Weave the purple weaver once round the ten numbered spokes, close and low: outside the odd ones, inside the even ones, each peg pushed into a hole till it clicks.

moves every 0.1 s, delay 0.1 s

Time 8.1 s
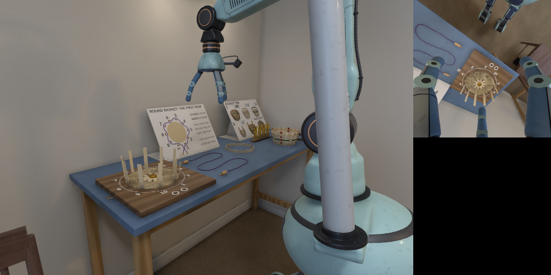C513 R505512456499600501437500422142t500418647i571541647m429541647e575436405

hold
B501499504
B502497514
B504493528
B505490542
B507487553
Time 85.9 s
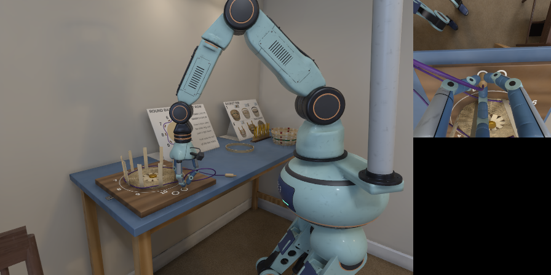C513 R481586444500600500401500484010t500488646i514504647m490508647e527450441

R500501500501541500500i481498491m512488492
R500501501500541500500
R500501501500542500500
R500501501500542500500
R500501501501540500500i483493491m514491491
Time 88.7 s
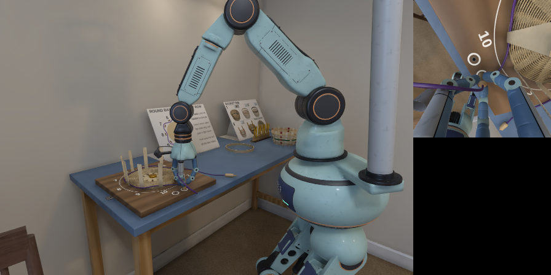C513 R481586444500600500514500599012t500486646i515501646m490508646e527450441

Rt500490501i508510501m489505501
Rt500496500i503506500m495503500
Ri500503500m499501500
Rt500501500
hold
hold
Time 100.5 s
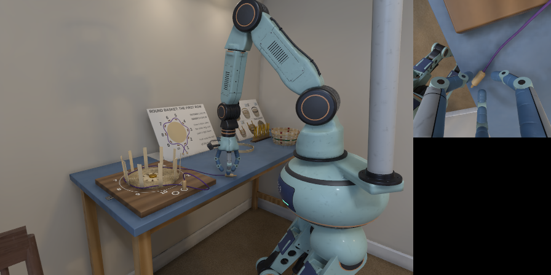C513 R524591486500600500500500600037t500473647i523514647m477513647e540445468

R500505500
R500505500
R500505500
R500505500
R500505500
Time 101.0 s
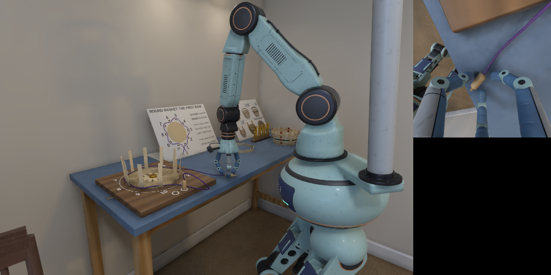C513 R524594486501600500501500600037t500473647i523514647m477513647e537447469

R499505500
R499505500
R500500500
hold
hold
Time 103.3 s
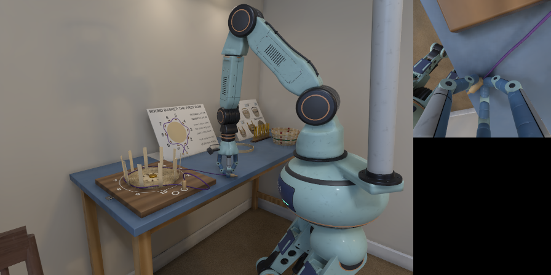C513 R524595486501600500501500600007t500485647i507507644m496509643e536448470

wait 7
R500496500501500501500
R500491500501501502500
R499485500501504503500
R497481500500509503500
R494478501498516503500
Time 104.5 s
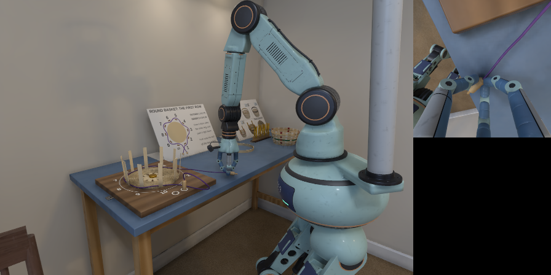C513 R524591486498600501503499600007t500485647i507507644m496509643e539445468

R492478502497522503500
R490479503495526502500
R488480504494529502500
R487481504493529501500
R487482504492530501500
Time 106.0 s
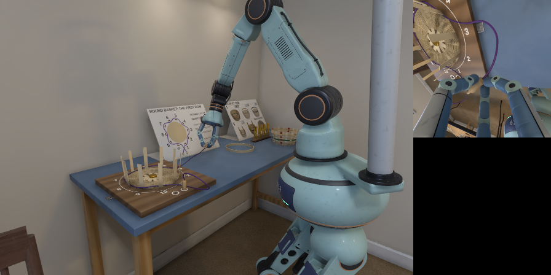C513 R501564492474592470597525494007t500485647i507507644m496509643e551438470

R479493499483520498500
R481494498485517498500
R487497498488512498500
R492498499492507499500
R496499499
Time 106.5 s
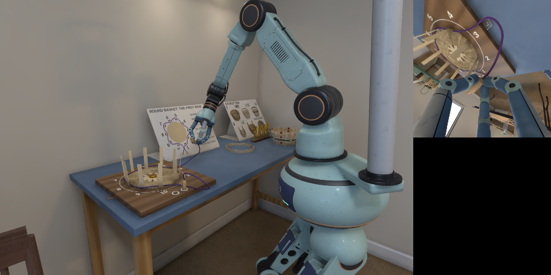C513 R490560491465582455588513455007t500485647i507507644m496509643e547443475

hold
hold
hold
R496501499
R492501496
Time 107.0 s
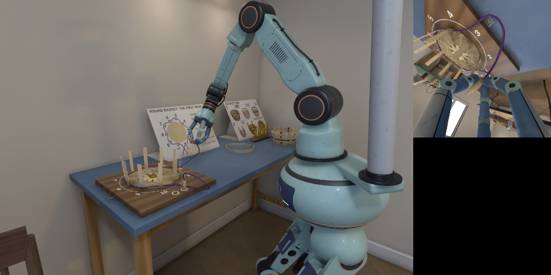C513 R489560491463581453587512452007t500485647i507507644m496509643e546444476

R485502493
R478503490499500500500
R474503488499499501500
R474503487
R474503487499498501500
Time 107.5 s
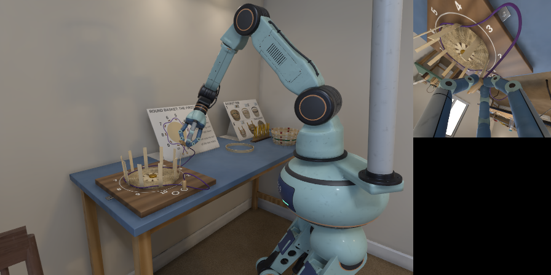C513 R479561486464580452588512453007t500485647i507507644m496509643e542446475

R475503486499496500500
R478501484499493500500
R482501482500488501500
R488500481500484501500
R493500482500483501500
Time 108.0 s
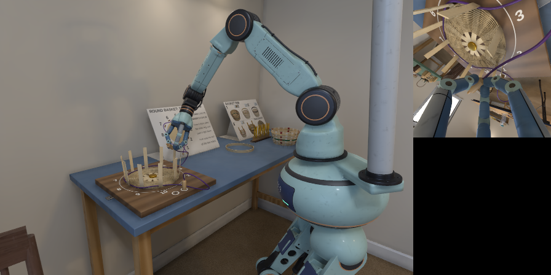C513 R466562476473579446595512470007t500485647i507507644m496509643e533452472

R498500482500482500500
R503500482499482500500
R509500482499483500500
R514500483500485500500
R518499483500487500500
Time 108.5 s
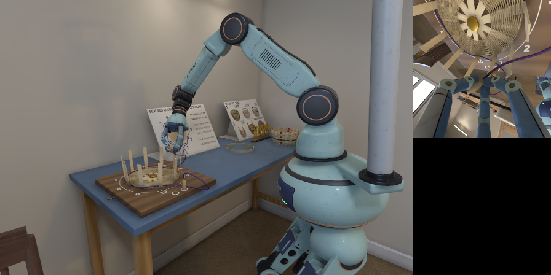C513 R469562467490579440599512499007t500485647i507507644m496509643e529455470

R521500483500489500500
R521500481500491500500
R518500479500493500500
R510501477500496500500
R502502475499498500500
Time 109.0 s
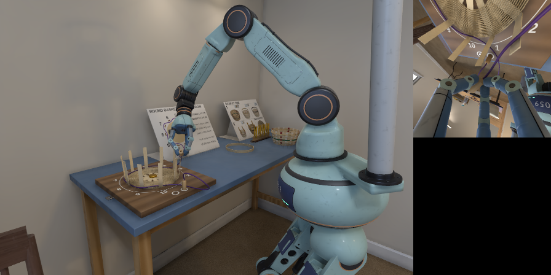C513 R479562456500580439598512516007t500485647i507507644m496509643e531450465

R495504474
R492505473500499499500
R491507474
R491509477
R493507483
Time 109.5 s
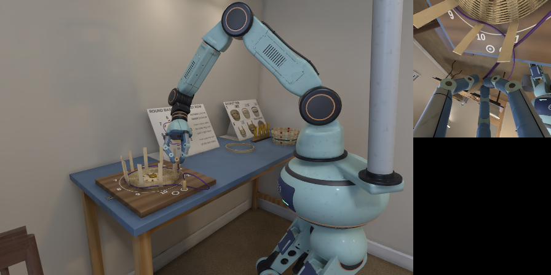C513 R476565442502579439598512518007t500485647i507507644m496509643e529451459

R496504489
R498502495
hold
R500500500
hold
R500500500500501501500
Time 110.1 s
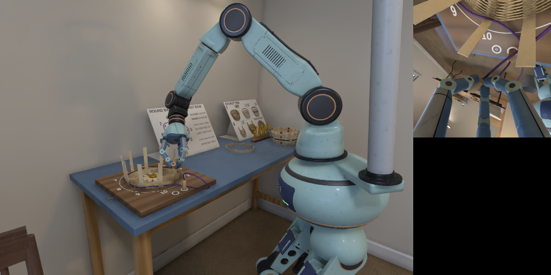C513 R474567438502579439598512518007t500485647i507507644m496509643e527452457

R500500498501502503500
R500500497504503506500
R500501494508506511500
R500503492513508515500
R502505493521508516500
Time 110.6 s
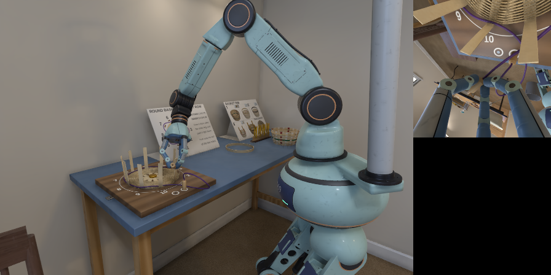C513 R474567437491582444597520514007t500485647i507507644m496509643e530448454

R505507495527506515500
R506508496530503513500
R506508496532501511500
R504508496533500510500
R502508496533498510500
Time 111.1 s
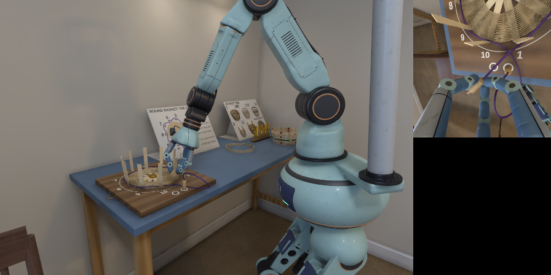C513 R475572435463593495590538523007t500485647i507507644m496509643e541438437

R500507495532497509500
R499507496533497507500
R498507497533498505500
R498508498534500502500
R498508499535503500500
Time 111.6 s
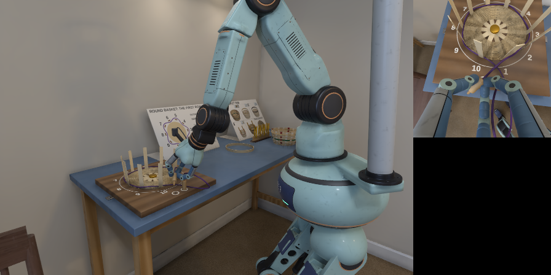C513 R475575435451574545584527547007t500485647i507507644m496509643e531449418

R498508499534505498500
R497507499533508497500
R497507499532512497500
R497507499529516497500
R496507499526520497500
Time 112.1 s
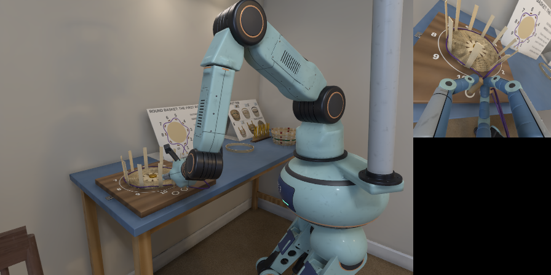C513 R474577436462540583590496542007t500485647i507507644m496509643e520470402

R497506500521522497500
R498506500517521497500
R500505500512511498500
R502503501508500499500
R503501501505489500500
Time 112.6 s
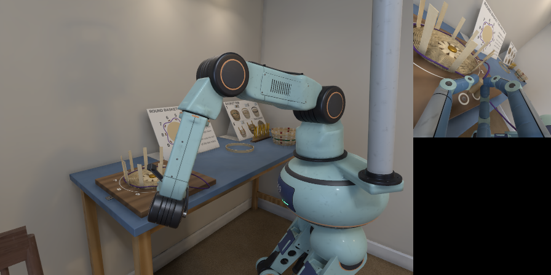C513 R474579437495507600598481506007t500485647i507507644m496509643e511498396

R504501500502482500500
R504501499500484500500
R502500500499489500500
R501500500
hold
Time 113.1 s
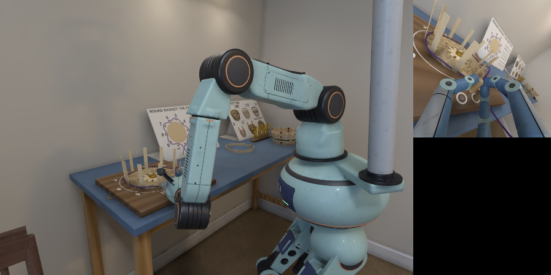C513 R475579437472505596594481528007t500485647i507507644m496509643e513494394

hold
hold
R499501499501500500500
R498502497
R498504495501499500500
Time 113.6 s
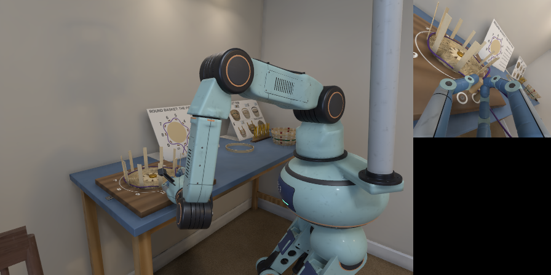C513 R475579436472504596594480528007t500485647i507507644m496509643e513495394

R498505495502499500500
R499504497
R499503499
hold
hold
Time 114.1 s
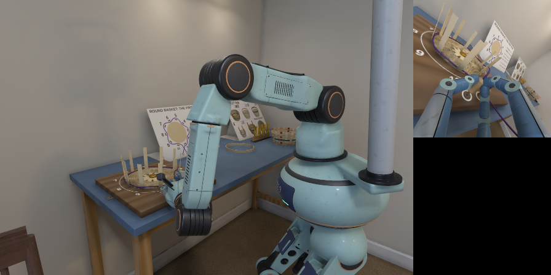C513 R474581435471502596594480529007t500485647i507507644m496509643e513497393

hold
R500501499
R500504499
R500505500
R500505500
R501507500
R500509500
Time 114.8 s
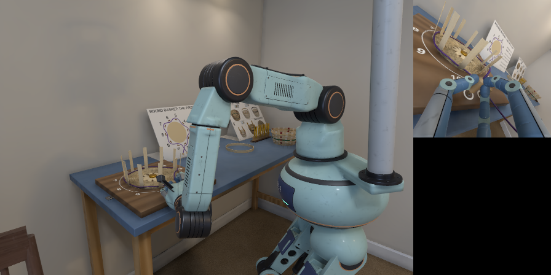C513 R474582435471502596594480529007t500485647i507507644m496509643e513499393

R500510500
R499501500500500500500
R500500500499500499500
hold
hold
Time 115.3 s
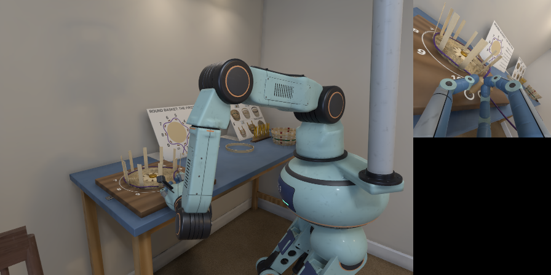C513 R474582434471501596594481528008t500485647i508507644m497509643e512499392

R500501500500500499500
hold
hold
R501502500
R501503500500500499500
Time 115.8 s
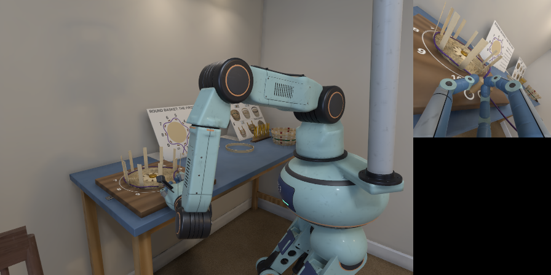C513 R474582434471502596594480529008t500485647i508507644m497509643e513499392

R501504500
R500505500
hold
R501506501
R501507500
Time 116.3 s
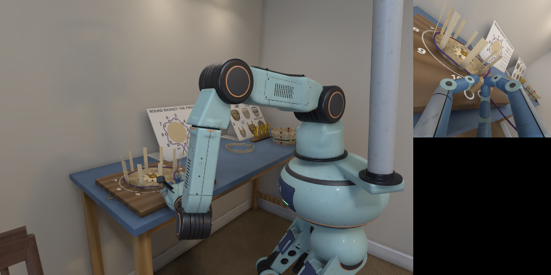C513 R474583434471501596594480528008t500485647i508508645m498509643e512500392

R500507500
R500508500
hold
R500509501
hold
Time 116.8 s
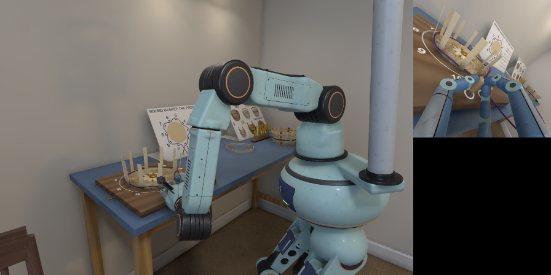C513 R474583434471500596594481528008t500485647i509508645m498509643e512500392

R501508500
R501508500
hold
hold
hold
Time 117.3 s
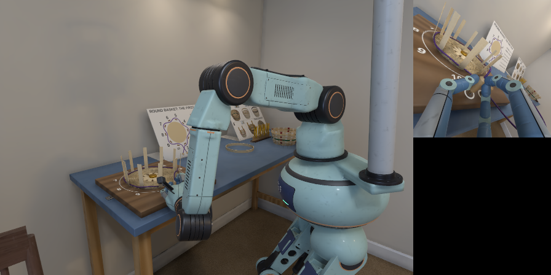C513 R474583434471500596594481528008t500485647i509508645m498510643e512500392

hold
R500508500500500498500
hold
R501509500
hold
R500510501
R500511501
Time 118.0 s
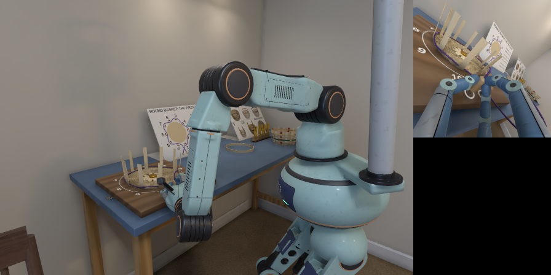C513 R474583434471499596594481528009t500485647i509508645m499510642e512501392

R499501500500500500500
R500499500499500499500i469480475
hold
hold
Rt500519488i473488478m518485483
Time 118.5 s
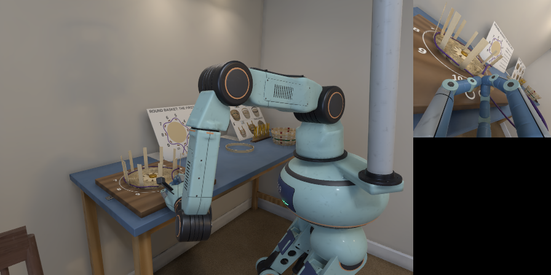C513 R474583434471500596594480528000t500494643i508500643m499505641e512501392

hold
hold
Ri473489478
Rt500497504i500505504m492499506
R500501500m491499506
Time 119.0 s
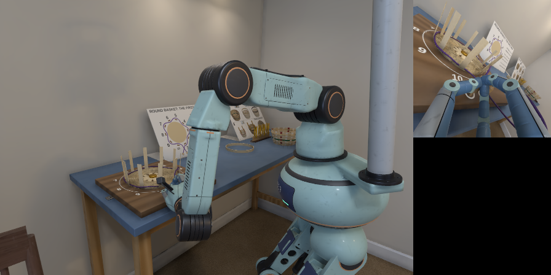C513 R474583434471500596594480528000t500493644i508501644m499506642e512501392

Rt500498502m493498504
Rt500503500i496500500m499498501
Ri496498500m501499501
Rt500504500m502499501
Ri497498499m503498500
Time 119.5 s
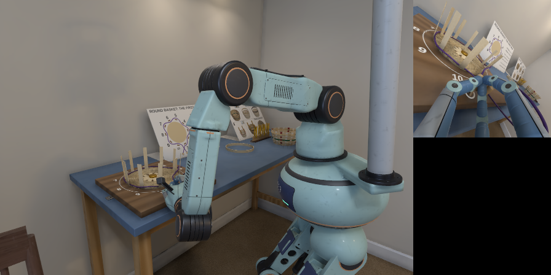C513 R474583434471500596594480528000t500492647i507504648m493504647e512501392

Rt500504497i494496496m504497497
Rt500505497i493495496m505496497
hold
hold
Rm504497497
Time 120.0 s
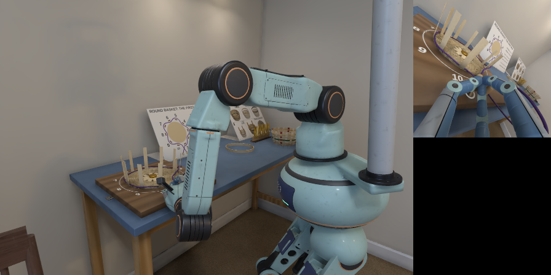C513 R474583434471500596594480528000t500493647i506504648m493503647e512501392

R501500500500500499500i494497497
R501499500499501499500t500499499i500500498m499500499
R501498499498501499500t500488500i510506499m490506500
R501498499494500499500t500485499i516509499m484509500
R501497499490500498500t500483500i516509500
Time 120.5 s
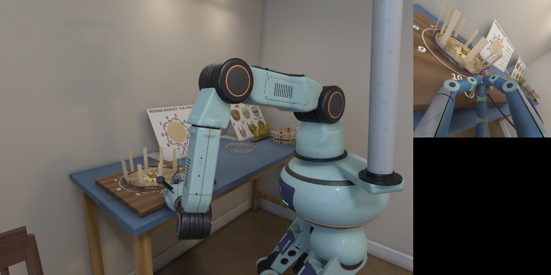C513 R475583434472505596594480529016t500483647i513508646m486508646e513498392

R500496500485500497500t500490500
R500496502481500497500
R500497503480500497500
R501497503480500497500i500499500m500501500
R501497503480500497500i499500500
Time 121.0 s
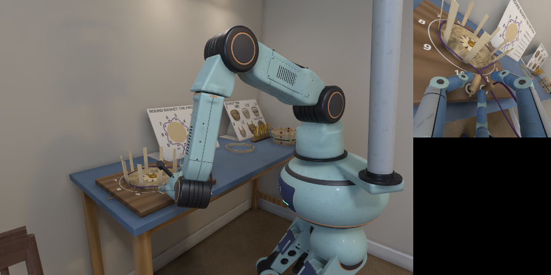C513 R475582435472534590593485535037t500473647i523514647m477513646e516482397

R500496503480500497500
R500497503481500497500
R500497503482500497500
R500498501487500497500
R500498501492500499500
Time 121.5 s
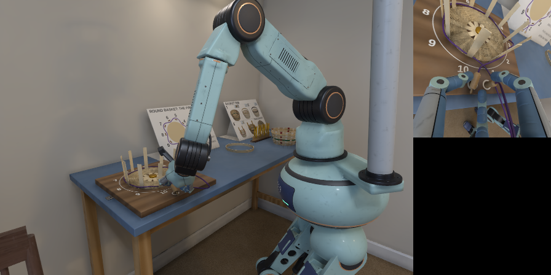C513 R475581436474565572592493539037t500473647i522514646m477513646e522462410

hold
hold
hold
R499501501496498498500
R499502502492495495500
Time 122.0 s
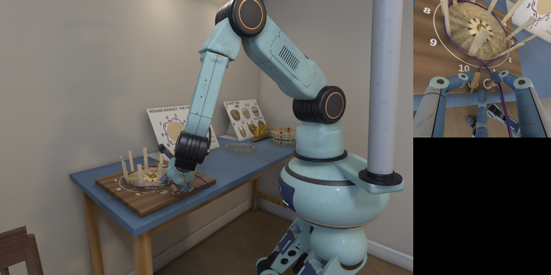C513 R475581436474568569591494540037t500473647i522514646m477513646e523461411

R499502504487492493500
R499502505484490492500
R498503505482490491500
R498503504483490491500
R498503504487492494500
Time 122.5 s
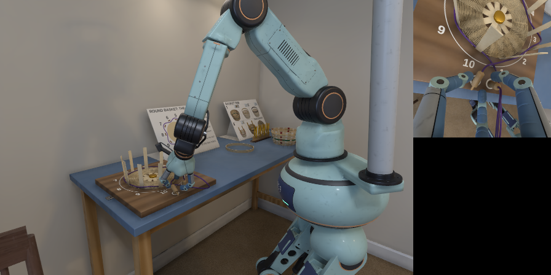C513 R474584437476587544583494556037t500473647i522514646m477513646e526453421

R498505504492495497500
R497506503496498499500
R498507502
R499505502
R499504502
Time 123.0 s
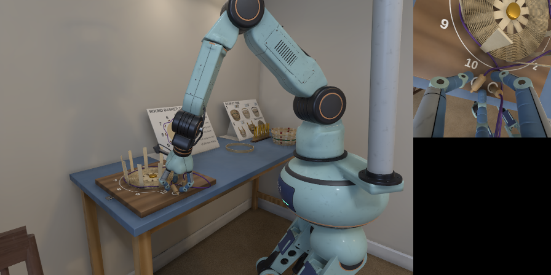C513 R473587439478592533579497562037t500473647i522514646m477513646e526452427

hold
hold
hold
hold
R501500499
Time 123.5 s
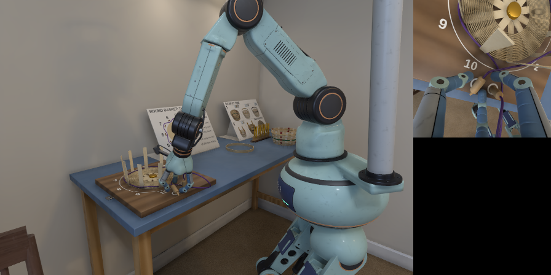C513 R473587439478592533579497562037t500473647i522514646m477513646e525452427

R501499498
R501499499
hold
hold
hold
R500501500
